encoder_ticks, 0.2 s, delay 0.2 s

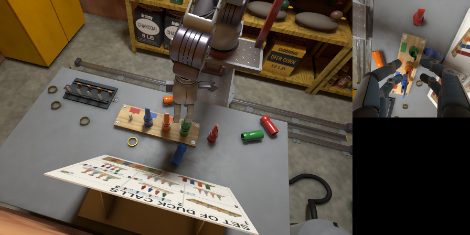R joints 8 22 105 0 53 -25, 805 -74 1012, 1 -1 -100, 96 29 1, 39, tips 18 -28 147, 18 27 146, -18 27 146, -18 -27 146. Torso joints 399. Camera 1188 -26 1583, -52 -8 -85, -26 96 6
2139,2300,3239,2044,2647,1768,39,18,-28,147,18,27,146,-18,27,146,-18,-27,146,399

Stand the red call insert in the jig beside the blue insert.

2017,2290,3291,2043,2606,2172,39,18,-28,146,18,27,146,-18,27,146,-18,-27,146,399
